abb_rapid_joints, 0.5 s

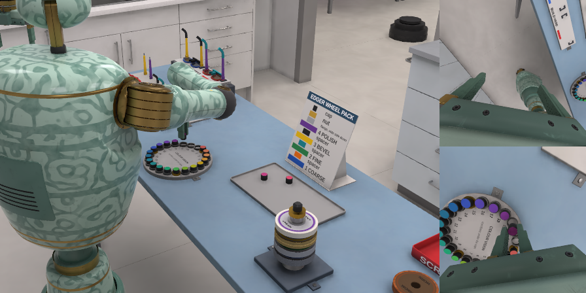R joints 75 13 -80 70 105 -107 -3, 530 -63 59, 0 1 -100, 100 4 0, 19. L joints 156 74 -134 95 153 -131 78, 394 483 336, 0 0 -100, 23 -97 0, 110. Torso joints 385. Base. Camera -941 -879 911, 80 37 -47, 42 -91 0
T_ROB_R: MoveAbsJ [75.3,13.3,-80.1,70.2,104.6,-106.8,-2.7], vmax, fine, tool0;
T_ROB_R: g_MoveTo 19.3;
T_ROB_L: MoveAbsJ [155.8,74.0,-134.3,95.0,153.3,-130.9,77.6], vmax, fine, tool0;
T_ROB_L: g_MoveTo 110.0;
Set_torso [385.3];
Set_base [0.0,0.0,0.0];

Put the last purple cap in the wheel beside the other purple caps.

T_ROB_R: MoveAbsJ [73.2,13.1,-80.3,68.9,101.9,-104.5,-4.5], vmax, fine, tool0;
T_ROB_R: g_MoveTo 0.4;
Set_base [0.0,0.1,0.0];
